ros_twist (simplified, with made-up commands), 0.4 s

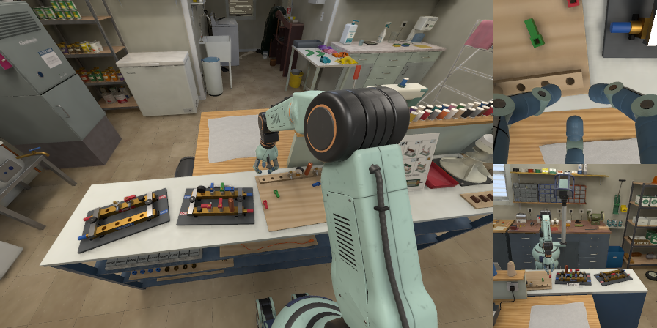R 540 65 144, 0 0 -100, 57 82 0, 32, tips 0 -24 147, 21 12 147, -21 12 147. Base. Head -6 47. Camera 51 202 715, 68 -7 -73, -11 -99 0

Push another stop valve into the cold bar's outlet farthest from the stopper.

twist: {linear: {x: 0.007, y: -0.052, z: 0.001}, angular: {x: 0.00, y: 0.00, z: 0.01}}
gripper: {position: 0.032}
thumb: {thumb_x: 0.000, thumb_y: 0.000, thumb_z: 0.000}
index: {index_x: 0.000, index_y: 0.000, index_z: 0.000}
middle: {middle_x: 0.000, middle_y: 0.000, middle_z: 0.000}
cmd_vel: {linear: {x: 0.000, y: 0.000}, angular: {z: 0.000}}
head: {pan: 0.00, tilt: 0.00}
